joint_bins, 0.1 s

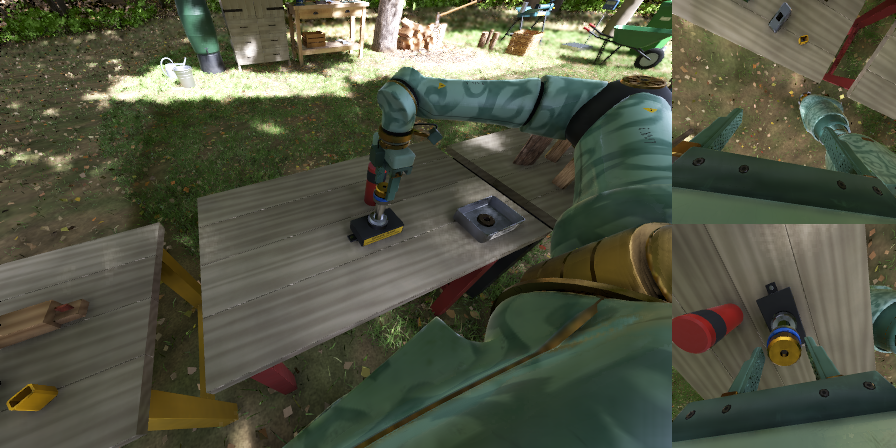R joints 113 73 -106 108 -120 104 -70, 449 -394 169, -1 0 -100, -95 31 1, 56. L joints 126 -8 64 96 -3 149 18, 332 482 446, 0 0 -100, 0 -100 0, 110. Torso joints 280. Base. Head -34 49. Camera 154 -44 532, 54 -37 -75, -56 -83 0

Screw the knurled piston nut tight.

132 128 124 130 129 126 84 130 128 128 128 128 128 128 128 255 128 128 128 128 128 128
